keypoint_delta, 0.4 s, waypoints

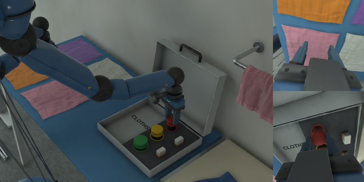R 157 1107 1243, 1 100 0, 59 0 -81, 40. L -443 1075 1608, 0 100 -1, 81 0 58, 60. Base. Camera 1198, 0 61 79, 100 0 0

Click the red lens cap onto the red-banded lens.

R500512499523499469478499532 L500500500 B500500500
